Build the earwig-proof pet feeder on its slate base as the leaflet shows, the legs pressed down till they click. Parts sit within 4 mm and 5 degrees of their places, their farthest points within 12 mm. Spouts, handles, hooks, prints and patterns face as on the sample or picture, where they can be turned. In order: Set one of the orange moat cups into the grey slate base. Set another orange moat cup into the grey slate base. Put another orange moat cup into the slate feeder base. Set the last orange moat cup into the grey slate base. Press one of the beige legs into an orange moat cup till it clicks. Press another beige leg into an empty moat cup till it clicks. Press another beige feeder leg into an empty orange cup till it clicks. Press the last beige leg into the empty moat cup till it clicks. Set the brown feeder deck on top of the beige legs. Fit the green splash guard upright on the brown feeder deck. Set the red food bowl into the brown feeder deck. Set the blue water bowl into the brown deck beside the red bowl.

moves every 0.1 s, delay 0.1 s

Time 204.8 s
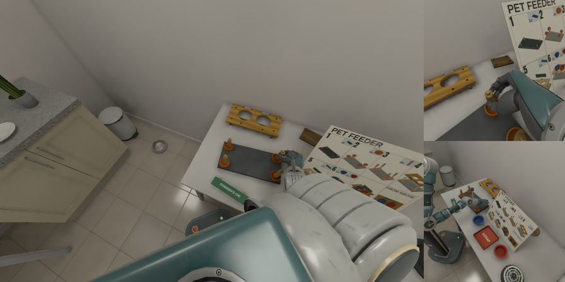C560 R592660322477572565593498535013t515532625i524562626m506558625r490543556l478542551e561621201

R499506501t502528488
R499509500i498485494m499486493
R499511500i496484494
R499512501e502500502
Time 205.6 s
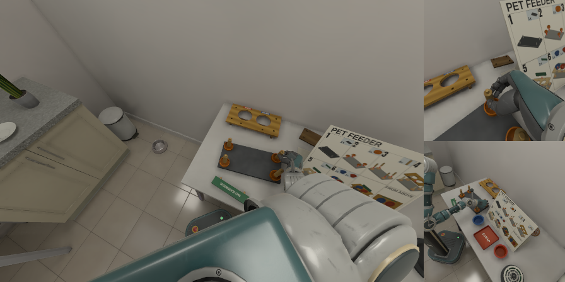C560 R592662323477571566593497536011t518534623i523562626m506558625r490543556l478542551e563621202

hold
hold
hold
hold
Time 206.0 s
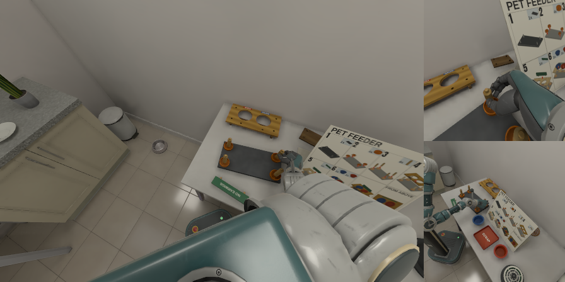C560 R592662323477571566593497536011t520534623i524562626m507558625r490543556l478542551e563621202

R499504501t499525491i497485495m498488495
R499498501t498522492i497486496m498490496
R499497501t497520492m499491496
R499498501t498519492i498486495m500492496
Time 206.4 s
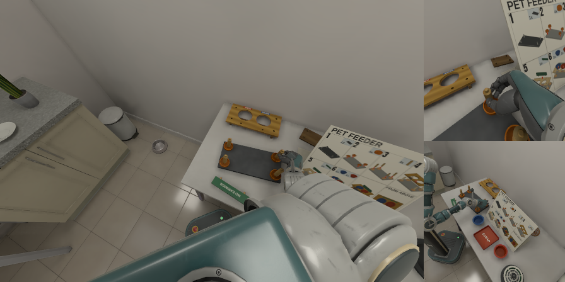C560 R592662322477572565593498536010t520535624i524563626m506556624r490543556l478542551e563620202

Rt499519493i498487495m500495498
Rt499518493m500496498
Rt499517494i498489496m500498499
Rt499508497i499494498m500499499
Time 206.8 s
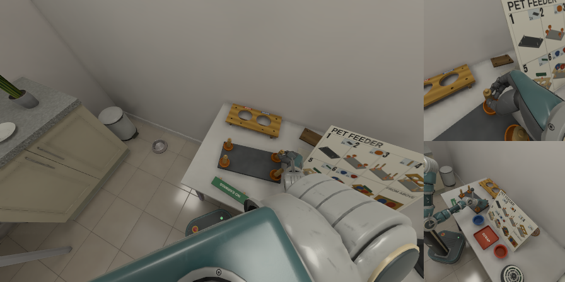C560 R592662322477573565594498535009t519535624i524563626m506554623r490543556l478542551e562620201

Rt501500500i501500500m500499500
Rt500499500i500501500m500501500
Rt500499500i500501500m500502500
Rt500499500i500502500m500503500
Rt500498500i500503500m500504501
Rt499491500i500507500m500511502r500500503l501498502
Rt498483500i500511500m501517502r500499504l500499503
